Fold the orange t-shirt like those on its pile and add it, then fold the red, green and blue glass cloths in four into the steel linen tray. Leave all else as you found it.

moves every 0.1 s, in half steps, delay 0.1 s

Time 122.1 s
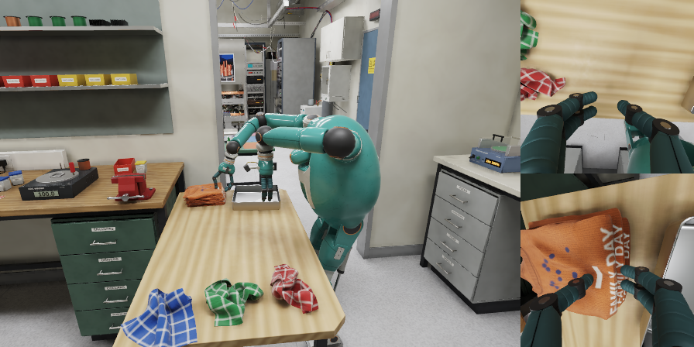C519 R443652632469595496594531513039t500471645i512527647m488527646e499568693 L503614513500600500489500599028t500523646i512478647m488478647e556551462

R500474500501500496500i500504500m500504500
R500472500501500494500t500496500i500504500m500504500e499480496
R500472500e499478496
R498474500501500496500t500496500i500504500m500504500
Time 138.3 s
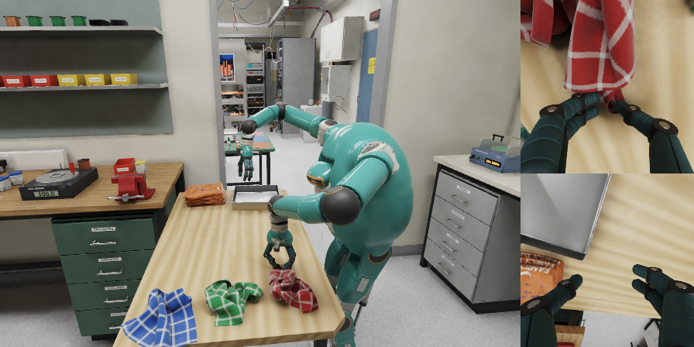C519 R477619584488598487542493409070t500456645i512543647m488543646e526551653 L515665472503600499403503524021t500519644i512481646m488482646e547579412

L501504498t500490496i500509497m500509497
Lt500491497i500508498m500508498
L500502500i500507499m500506499
Lt500492497i500508498m500507498
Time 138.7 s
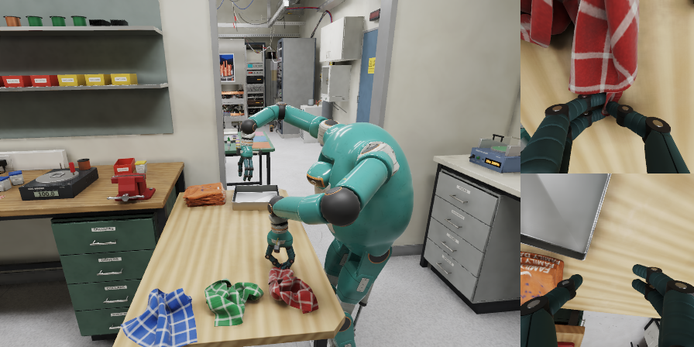C519 R477619584488598487542493409070t500456645i512543647m488543646e526550653 L515665472503600499403503524000t500507640i512491643m488492643e547580412

Lt500486493i500513495m500513495
L500504500t500483490i500516493m500515493
Lt500480489i500517492m500517492
Lt500480488i500518492m500517491
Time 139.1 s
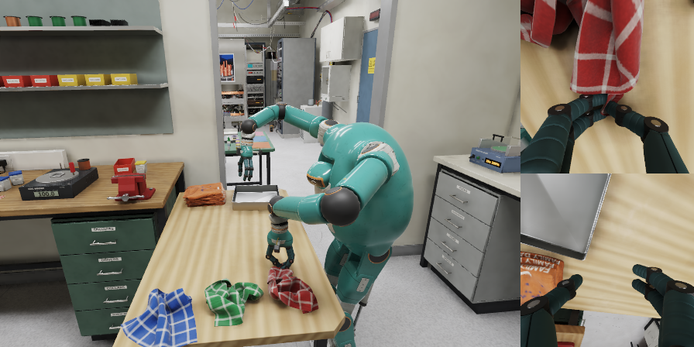C519 R477619584488598487542493409070t500456645i512543647m488543646e526550653 L515665472503600499403503524000t500505641i512493643m488494644e547580412

hold
Lm500518491
hold
Lt500480488
R500500500498502499500 L499502502
R497498500494508495500 L498492509504500501500i500519491
R493494499487516491500 L495478515507500504500
R494494498482522490500 L494466516508500506500
